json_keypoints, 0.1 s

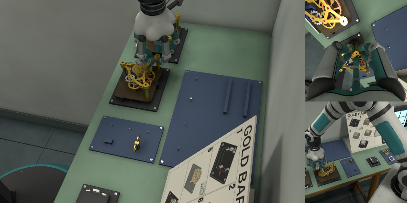R 591 34 78, 0 0 -100, -39 -92 0, 28, tips 0 -22 146, 21 -7 146, 13 18 147, -13 18 147, -21 -7 147. Base. Camera 421 -609 711, 14 61 -78, 95 -30 -6
{"arm": {"points": [590.5, 33.9, 198.1, 600.1, 55.7, 78.1, 581.3, 11.7, 78.1], "thumb": [0.0, -21.6, 146.1], "index": [21.0, -6.8, 146.4], "middle": [12.6, 17.6, 146.5], "ring": [-13.0, 18.4, 146.6], "little": [-20.5, -7.0, 146.6]}, "base": [0.0, 0.0, 0.000]}

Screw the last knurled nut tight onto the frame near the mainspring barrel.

{"arm": {"points": [591.1, 32.9, 198.2, 590.0, 56.6, 78.1, 592.4, 8.9, 78.2], "thumb": [0.0, -21.7, 146.1], "index": [21.9, -7.3, 145.8], "middle": [12.6, 17.4, 146.6], "ring": [-13.0, 17.4, 146.6], "little": [-20.9, -7.3, 146.3]}, "base": [0.1, 0.1, 0.000]}
